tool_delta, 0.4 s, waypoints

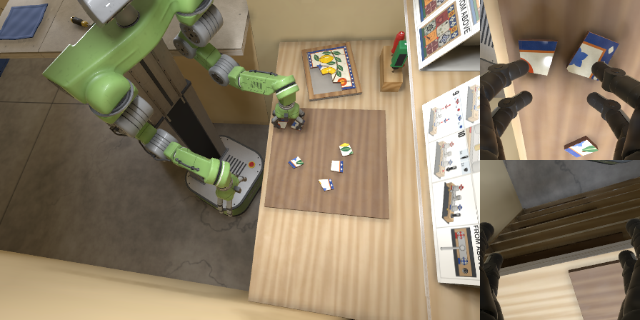R -225 1079 317, 0 100 0, 38 0 93, 126, tips 18 -74 147, 18 74 147, -18 74 147, -18 -74 147. L 2 1114 628, 0 100 1, 99 0 -16, 61, tips 18 39 147, 18 -39 146, -18 -38 146, -18 39 146. Base. Camera 2050, -17 91 39, 98 18 0

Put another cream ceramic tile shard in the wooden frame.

R501501499500500500500 L516470500500499518501t500500500i500500500m500500500r500500500 B500500500
